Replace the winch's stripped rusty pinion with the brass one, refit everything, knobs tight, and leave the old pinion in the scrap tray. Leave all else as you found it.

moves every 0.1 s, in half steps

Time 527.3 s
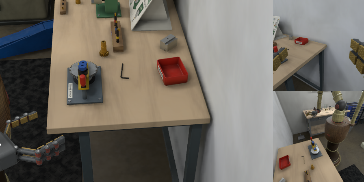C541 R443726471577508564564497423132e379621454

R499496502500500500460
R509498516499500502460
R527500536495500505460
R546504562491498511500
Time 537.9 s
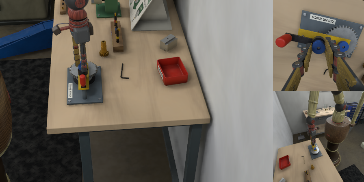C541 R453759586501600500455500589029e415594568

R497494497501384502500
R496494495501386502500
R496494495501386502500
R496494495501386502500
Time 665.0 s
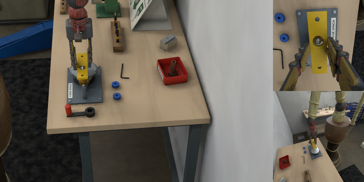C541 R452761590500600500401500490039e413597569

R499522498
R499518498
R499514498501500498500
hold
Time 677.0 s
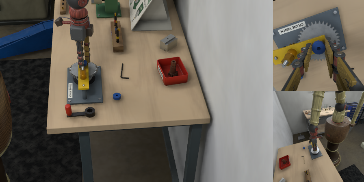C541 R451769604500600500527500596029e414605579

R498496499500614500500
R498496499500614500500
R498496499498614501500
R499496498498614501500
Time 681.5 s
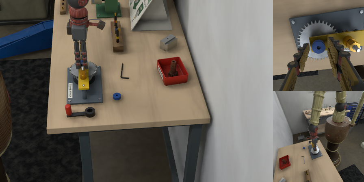C541 R451769604500600500510500401042e413605578

R499496496500426500500
R498498499500464500500
R499498498500488500500
hold
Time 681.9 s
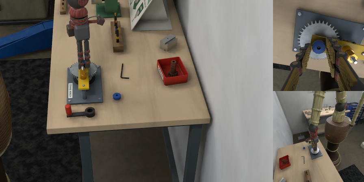C541 R451769604500600500535500406031e413605579

hold
hold
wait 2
R497496497500500500490
hold
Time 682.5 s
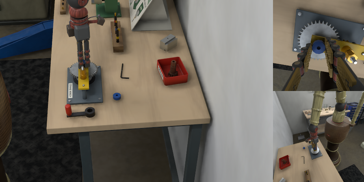C541 R451769604500600500535500406029e413605578

Re512498505
hold
hold
hold
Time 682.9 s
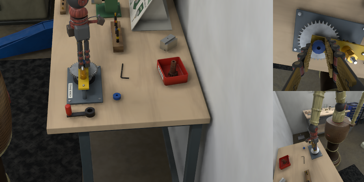C541 R451769604500600500535500406029e413605579

hold
hold
R497496497500546500500
R497496497500592500500
R497496497500616500500
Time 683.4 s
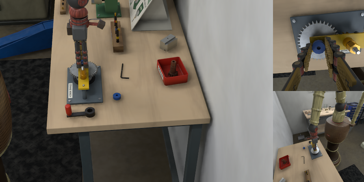C541 R451769604500600500496500400029e413605579

R496496495500618500500
R496496495498618501500
R496496495498618501500
R496496495498618501500
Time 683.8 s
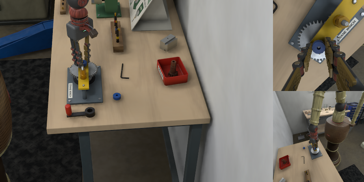C541 R451769604500600501423500436029e413605578

R496496495498618501500
R496496495498618501500
R495496495498618501500
R495496495498618501500
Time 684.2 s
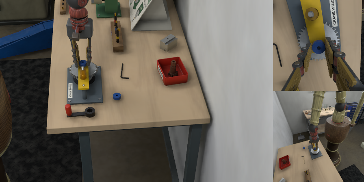C541 R451769604501600500401501513029e413605578

R495496495498618501500
R495496495498618501500
R495496495498618501500
R495496495498618501500
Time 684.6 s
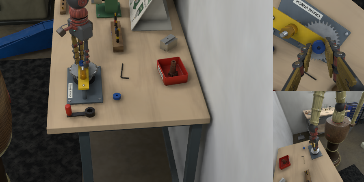C541 R451769604501600500443500582029e412605578

R495496495498618501500
R495496495498618501500
R495496497498618501500
R495496497498618501500
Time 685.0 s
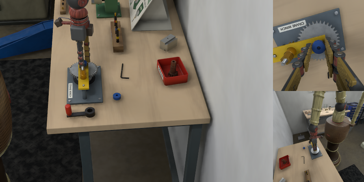C541 R451769604501600500522500598029e412605578

R495496497498618501500
R495496497498618501500
R495496497498618501500
R495496497498618501500
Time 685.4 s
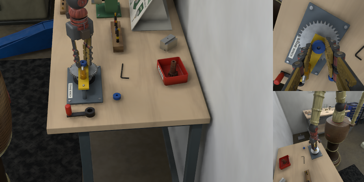C541 R451769604501600500587499550029e412606578

R495496497500618500500
R495496497500618500500
R497496497501618502500
R497496497500618500500
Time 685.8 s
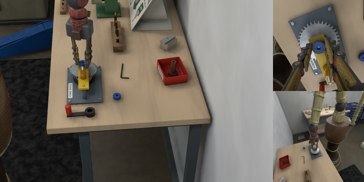C541 R451769604500600500595500469029e412606578

R497496497500612500513
R497496497500576500500
R497496497500538500500
hold
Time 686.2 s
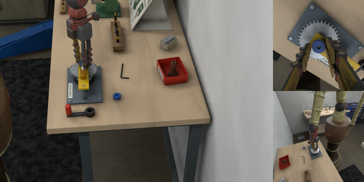C541 R451769604501600500572500430039e412606578

R499496498
hold
hold
hold
hold
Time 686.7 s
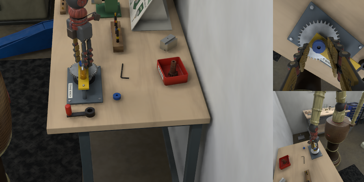C541 R451769604500600500572500430042e412606578

hold
hold
R501498498
hold
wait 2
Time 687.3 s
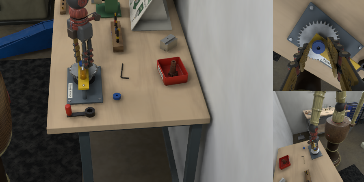C541 R451769604500600500572500430042e412606578

R499496498501454502500
R498496499501408502500
R499496498500386500500
R499496496502384499500
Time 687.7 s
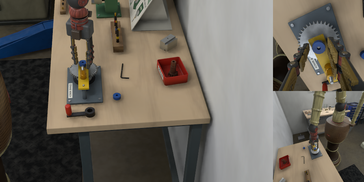C541 R451769604500600500599500484042e412606578

R499496496502382499500
R499496496501382502500
R499496498500384500500
R499498498500384500500
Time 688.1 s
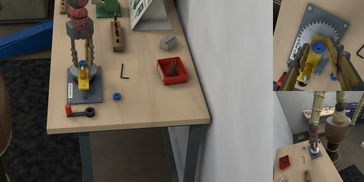C541 R451769604500600500578500562042e412606578

R497498497501384502500
R499496498501384502500
R501496498502384501500
R499498496502382499500
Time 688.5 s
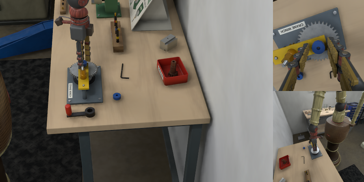C541 R451769604500600500507500600042e412606578

R499498496502382499500
R498496499500384500500
R499496498500384500500
R499498496500384500500
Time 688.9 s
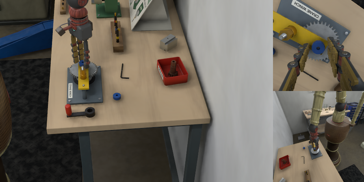C541 R451769604500600500431500572042e412606578

R499498496501384502500
R499496498501384502500
R499496498502382499500
R497496497502382499500
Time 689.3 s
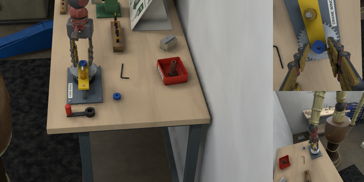C541 R451769604500600500400500497042e412606578

R497498497500384500500
R499496498500384500500
R499498498501384502500
R499496496501384502500
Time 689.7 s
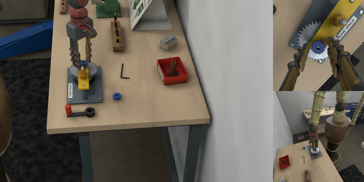C541 R451769604500600500434499424042e412606578

R499498496502384499500
R499496496502382499500
R497496497500382500500
R499496498500390500480
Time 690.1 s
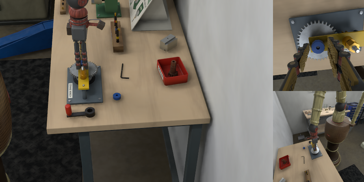C541 R451769604500600499512499401042e411606578

R499498498501426502500
R499498498502464501500
R499496498
R499496496500498500500
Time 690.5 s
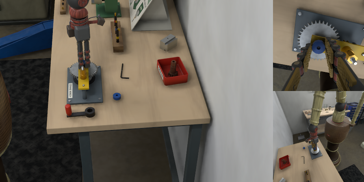C541 R451769604500600500536500407030e412606578

hold
hold
R499496496
R499496496499500498490
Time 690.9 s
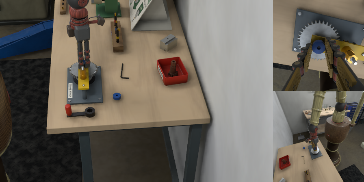C541 R451769604500600500536500407029e412606578

hold
hold
R499496496500546500500
R499496496500592500500
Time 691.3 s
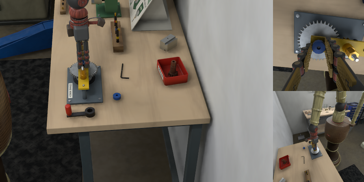C541 R451769604500600500517500401029e412606577

R499496496498616499500
R499496496498618499500
R499496496498618501500
R499496496498618501500
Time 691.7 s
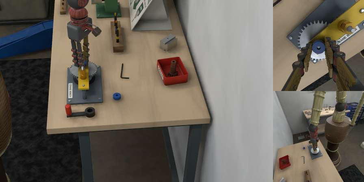C541 R451769604500600500438500421029e411606577

R498496494498618501500
R498496494498618501500
R496496495498618501500
R496496495498616501500
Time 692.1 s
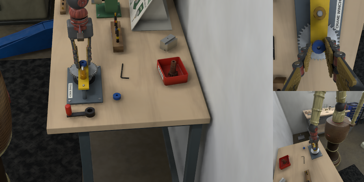C541 R451769604500600501400501493029e411606577

R496496495498616501500
R496496495498618501500
R496496495498618501500
R496496495498618501500
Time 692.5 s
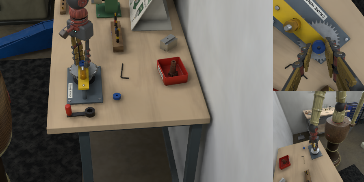C541 R451769604501600500428500569029e411606577

R497496497498618501500
R495496497498616501500
R495496497498616501500
R495496497498618501500
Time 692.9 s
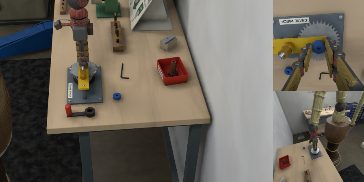C541 R451769604500600500502500600029e411607577

R495496497498618501500
R495496497498618501500
R498496499498618501500
R498496499498618501500
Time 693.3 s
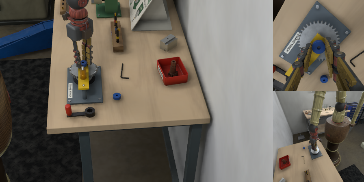C541 R451769604500600500576500565029e411607577

R498496499500616500500
R498496499500616500500
R498496499498618501500
R498496499500618500500
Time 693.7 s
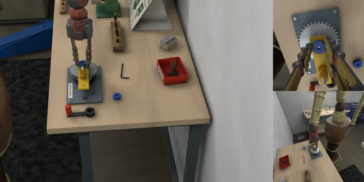C541 R451770604500600500599500488029e411607577

R498496499500616500500
R499496498500610500513
R499496498500576500500
R499496498500536500500
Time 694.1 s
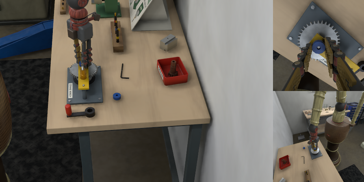C541 R451770604500600500572500431029e411607577

R499496498500510500500
hold
hold
hold
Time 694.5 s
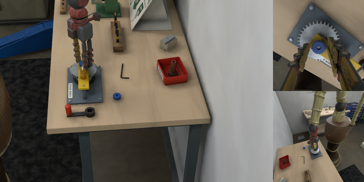C541 R451769604500600500571500429042e411607577

hold
hold
R499496496500454500500
R499496496500408500500
R499496496500386500500
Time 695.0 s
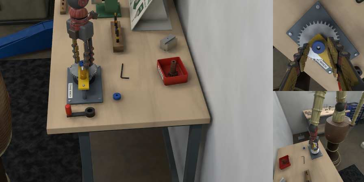C541 R451769604500600500589500454042e411607577

R498498499502384501500
R498498499502382501500
R499498496501382502500
R499496496500384500500
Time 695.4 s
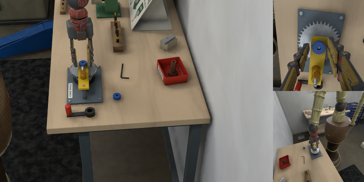C541 R451770604500600500594500535042e411607577

R499496498500384500500
R499496498502382499500
R499496496502382501500
R499496496501384502500
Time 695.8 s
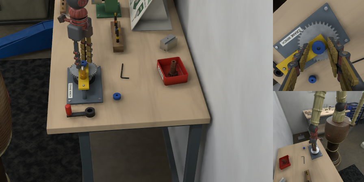C541 R451769604500600500537500593042e411607577

R499496496500384500500
R499498498500384500500
R499498498500382500500
R499496498501382502500
